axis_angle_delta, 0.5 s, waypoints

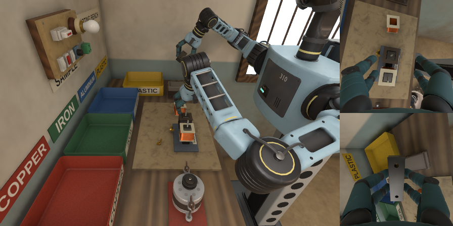R 406 -405 249, 45 -23 -86, -81 31 -50, 23, tips 18 -19 130, 19 20 131, -19 20 131, -19 -19 131. L 408 -27 181, -10 -45 -89, -98 -10 17, 81, tips 19 49 131, 19 -48 131, -19 -49 131, -19 48 131. Base. Camera 535 562 564, -7 -81 -58, -100 5 4

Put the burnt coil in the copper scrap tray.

right position: 0.0 0.1 0.2; rotation: 0.13 -0.72 0.68 0.1; gripper: 0.8; thumb: 0.1 2.6 -1.2; index: 0.1 -4.2 -2.7; middle: 0.0 -4.2 -2.8; ring: 0.1 4.1 -2.7
left position: 0.9 -1.8 -0.9; rotation: 0.18 -0.76 -0.63 12.4; thumb: 0.0 0.1 0.0; index: 0.0 -0.1 0.0; middle: 0.0 0.0 0.0; ring: 0.0 0.1 0.0
base: 0.0 0.0 0.0
